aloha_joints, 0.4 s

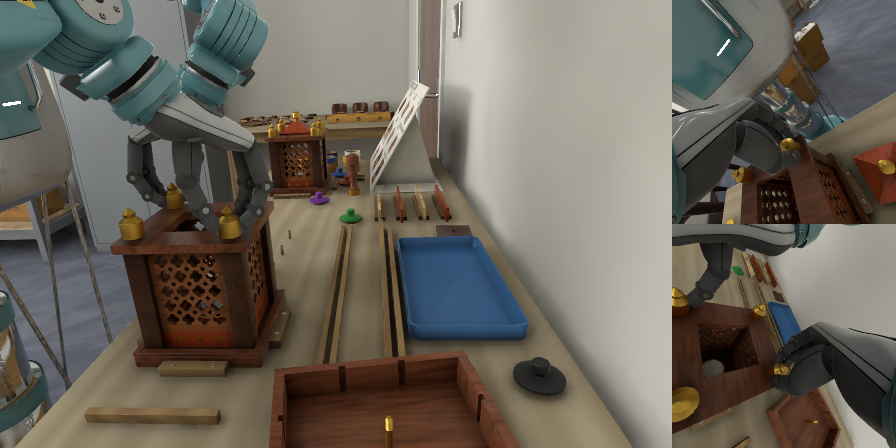R joints 53 34 -74 112 37 -64 37, 427 -51 1002, -1 0 -100, 78 63 0, 17, tips 14 32 124, 24 63 125, 7 64 125. L joints 82 18 -107 88 118 -79 -108, 318 61 1000, 0 0 -100, 99 16 -1, 17, tips 17 -31 124, 24 -63 125, 5 -62 125. Torso joints 451. Base. Camera 590 -494 1153, -9 94 -34, 100 8 -5
[1.438, 0.307, -1.860, 1.542, 2.066, -1.370, -1.879, 0.17, 0.017, -0.031, 0.124, 0.024, -0.063, 0.125, 0.005, -0.062, 0.125, 0.927, 0.594, -1.285, 1.949, 0.645, -1.113, 0.640, 0.18, 0.014, 0.032, 0.124, 0.024, 0.063, 0.125, 0.007, 0.064, 0.125, 0.451, 0.000, 0.000, 0.000]

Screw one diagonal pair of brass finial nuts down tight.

[1.441, 0.203, -1.867, 1.484, 2.010, -1.530, -2.089, 0.02, 0.016, -0.047, 0.118, 0.022, -0.052, 0.122, 0.005, -0.053, 0.122, 0.857, 0.515, -1.248, 1.984, 0.414, -1.349, 0.972, 0.02, 0.016, 0.046, 0.120, 0.023, 0.057, 0.123, 0.006, 0.056, 0.122, 0.451, 0.000, 0.000, 0.000]
